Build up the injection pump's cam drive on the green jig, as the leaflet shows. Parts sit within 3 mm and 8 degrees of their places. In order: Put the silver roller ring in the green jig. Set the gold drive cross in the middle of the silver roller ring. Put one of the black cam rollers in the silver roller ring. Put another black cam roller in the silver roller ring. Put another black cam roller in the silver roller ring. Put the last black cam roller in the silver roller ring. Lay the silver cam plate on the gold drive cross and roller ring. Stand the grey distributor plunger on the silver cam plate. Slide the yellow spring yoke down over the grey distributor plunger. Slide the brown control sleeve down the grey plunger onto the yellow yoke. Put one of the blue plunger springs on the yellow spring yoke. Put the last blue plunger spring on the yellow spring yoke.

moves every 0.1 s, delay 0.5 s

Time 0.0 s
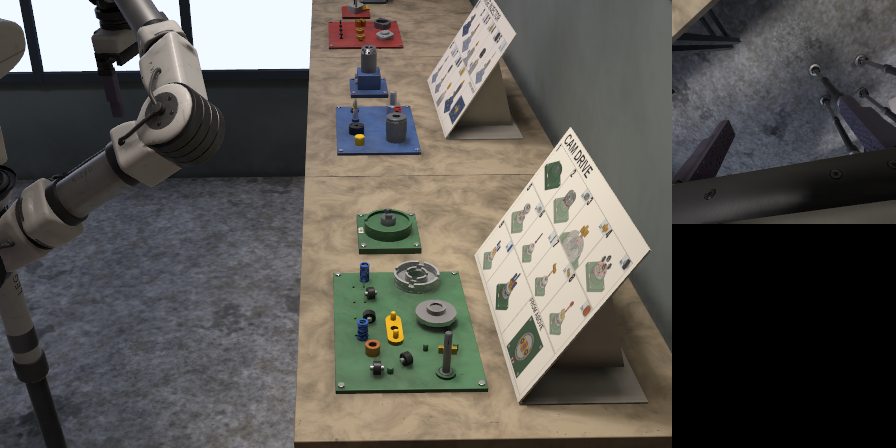C529 R415630584508600504468506406110e446610508

hold
B502503500
B507509500
B515518500
B522527500
B527533500
B529536500
B529536501
B527534501
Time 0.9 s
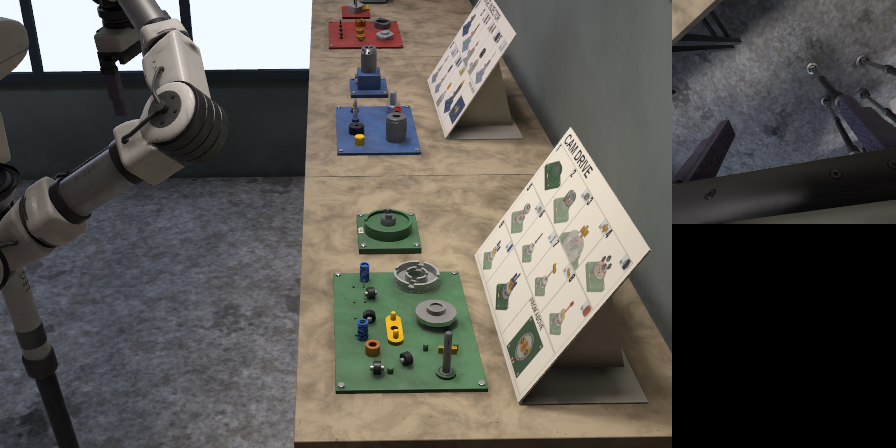C529 R417630586509600504468507406110e447610509

B522529500
B516521500
B509512500
hold
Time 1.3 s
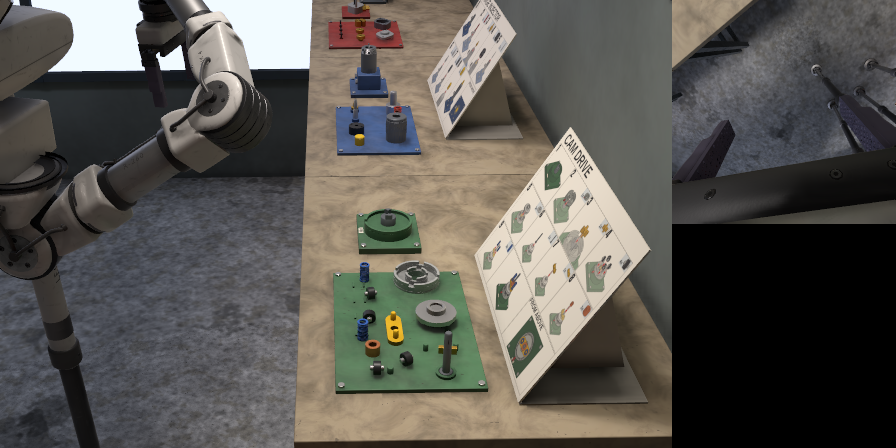C529 R432630596508600504468506406110e461610519

hold
hold
hold
hold
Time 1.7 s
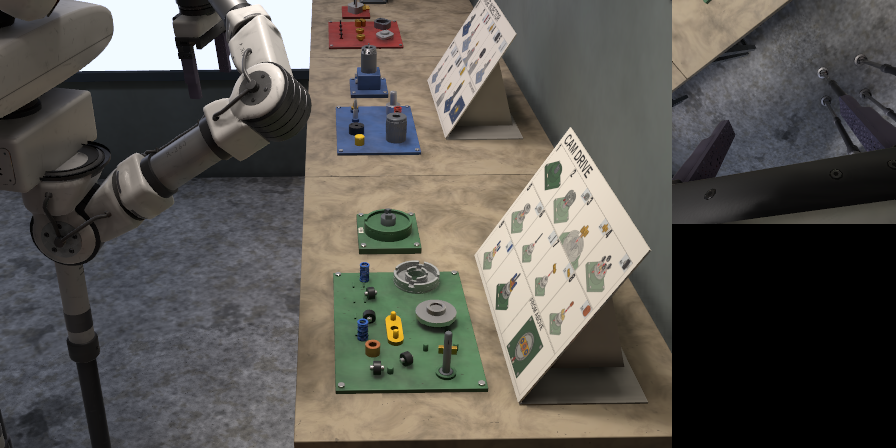C529 R444630605508600504468506405110e474610528

hold
hold
R506503493500498499500
R514507484500496497500
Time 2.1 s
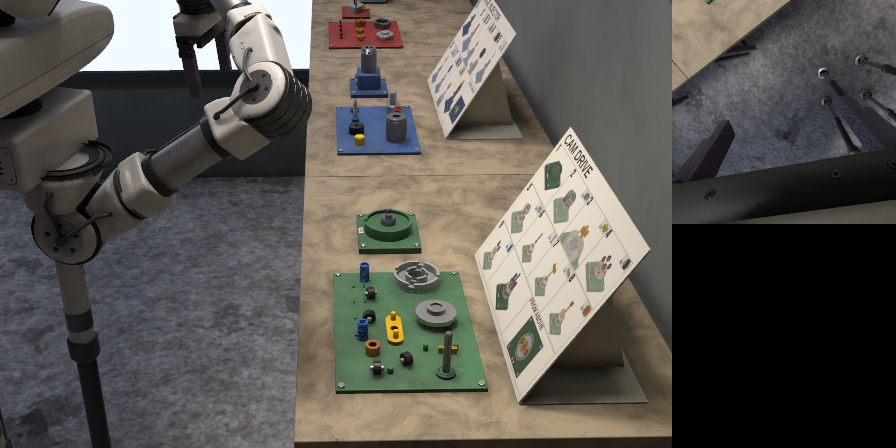C529 R444630605508600504468506405110e475610529

R523510474499494496500
R529513468499493495500e501511459
R532514464499492494500e493506448
R533515462499492493500e489506445
R533515463499491493500e485507445
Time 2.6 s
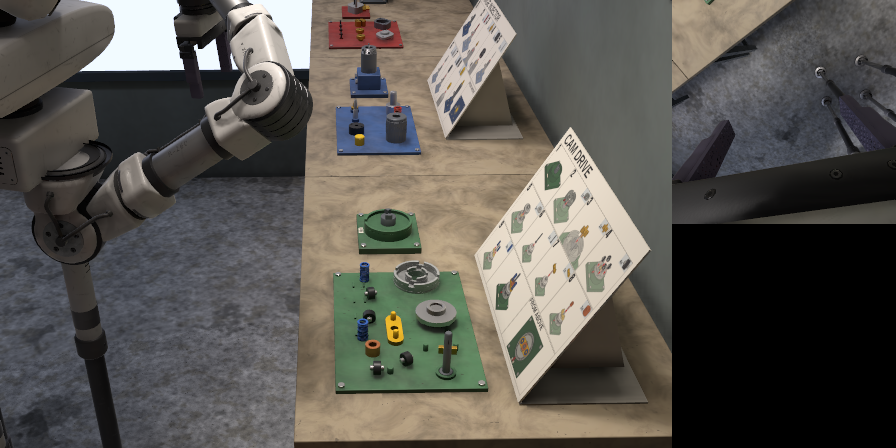C529 R445630604509600504469507405110e475610528

R533515463499491493500e481507446
R533515463499492493500e481512450
R533514463499492493500e479513453
R533514463499491493500e476515454
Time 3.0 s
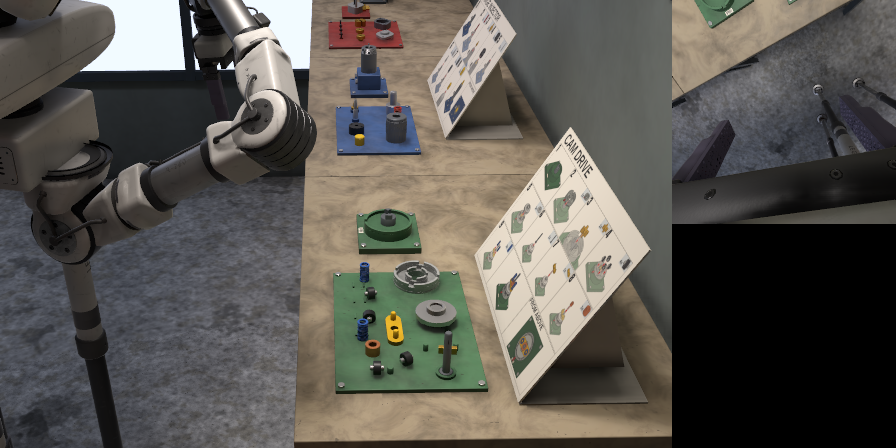C529 R456635592515599504479507402110e475615512

R533515463499491493500e470512455
R533515463499491494500e471516459
R533514463499491493500e469514463
R533514463499491493500e472520467
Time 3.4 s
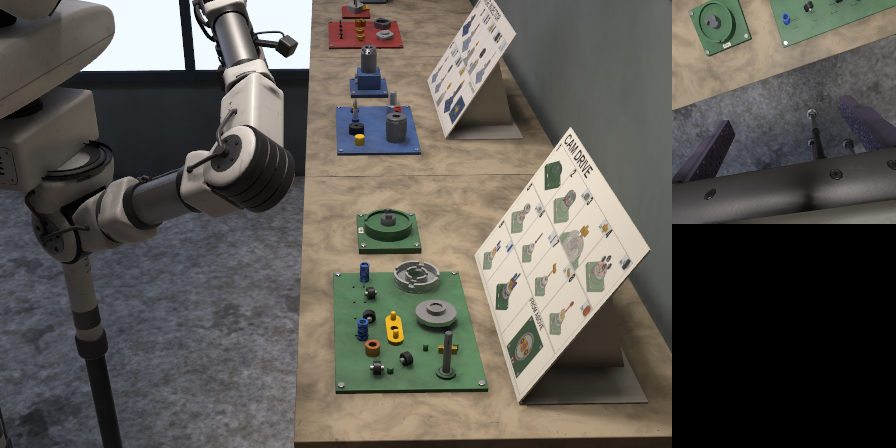C529 R470642575525597506492508401110e468619489

R533514463499492493500
R533515464499492493500
R533514464499492493500
R531513466499492494500
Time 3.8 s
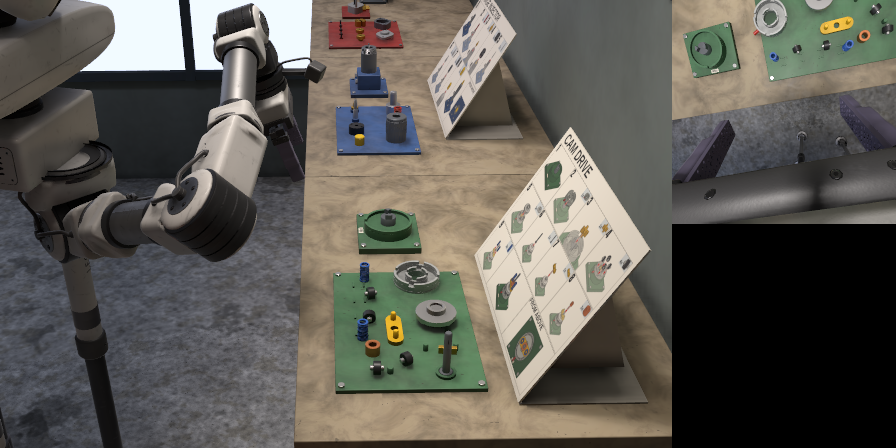C529 R484648559533594508506506400110e457625471

R528512469499492494500
R522510476499494495500
R515506484500497497500
R507502492500499498500
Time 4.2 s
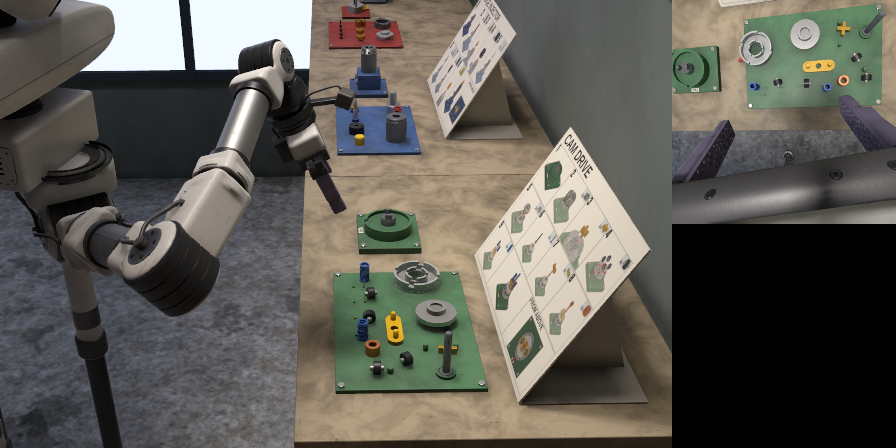C529 R498654544541591511519504402110e447636458

R502501497
hold
hold
R503506506500503501500
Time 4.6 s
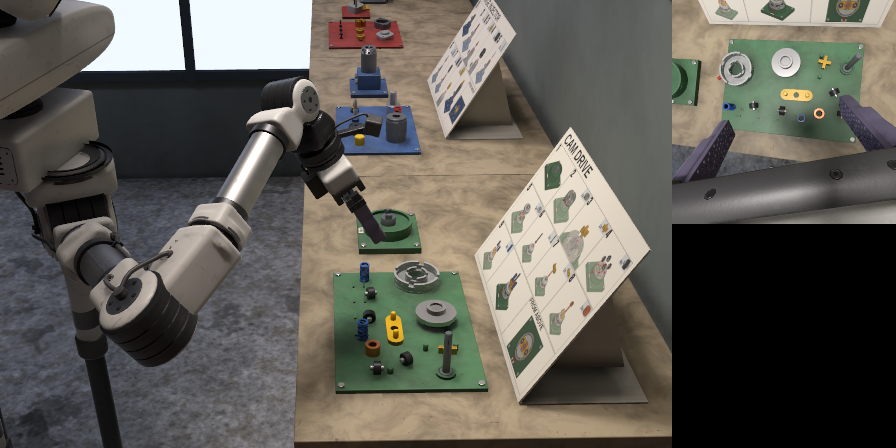C529 R509660530546587515530501405110e440648452

R507513513500507502497
R512521520500512503500
R515526525500516503500
R516529527501518503500e533495524
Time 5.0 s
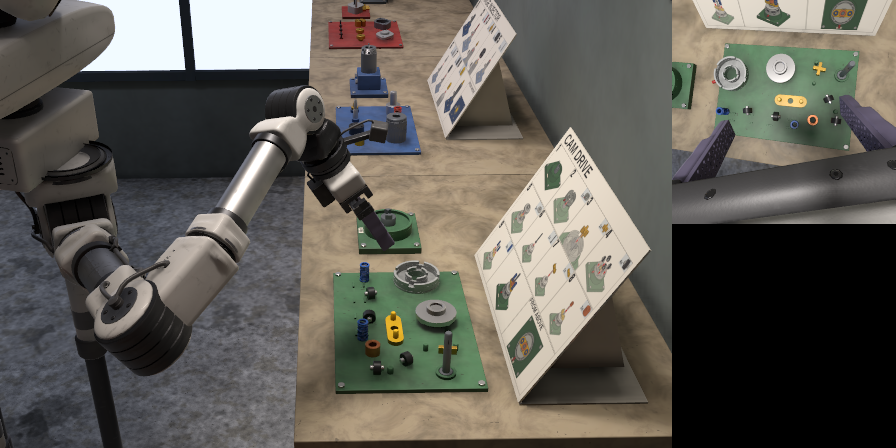C529 R511660528548586516531500405110e439650451

R516529528501518503500e534498526
R515530528501518504497e534499529
R516530529500519504495e534500531
R516530529500519503500
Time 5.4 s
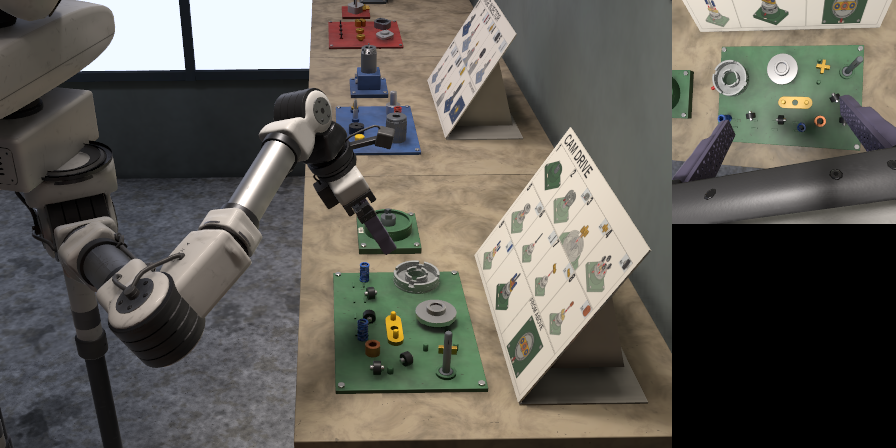C529 R514666533547588511522501402110e444648454

R515530529500518503500
R515530528501518503500
R515529528501518504497
R515528528501518504500
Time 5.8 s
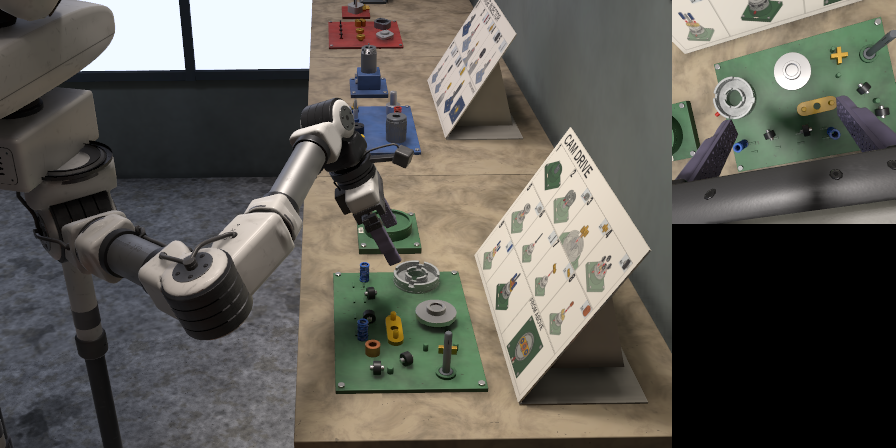C529 R521678545543590500495502400104e459646465

R513526526501516503500
R510520519500512502500
R507514513500508501500
hold
